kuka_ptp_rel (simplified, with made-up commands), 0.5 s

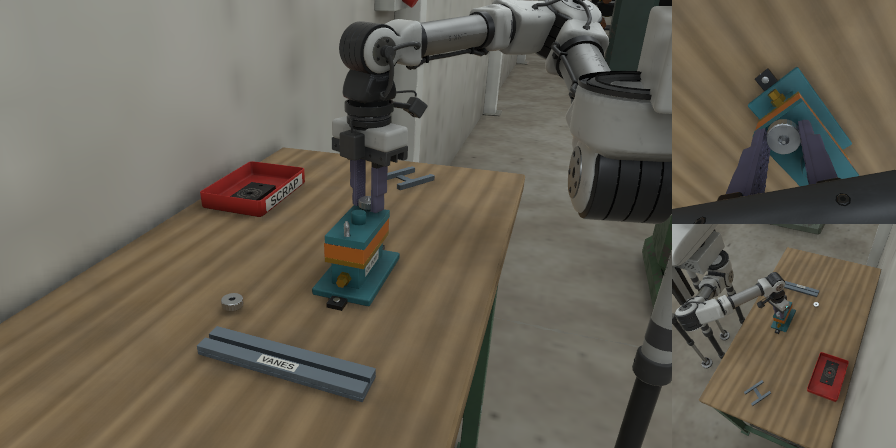R joints 80 109 -76 132 -67 87 -11, 571 -53 990, 0 0 -100, -91 41 0, 29. Torso joints 611. Base. Camera 321 667 1316, 35 -83 -43, -92 -38 -2

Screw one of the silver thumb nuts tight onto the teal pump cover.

PTP_REL {A1 0.02, A2 -0.83, A3 0.12, A4 0.00, A5 -0.27, A6 0.44, A7 60.23}
GRIP(0.2)
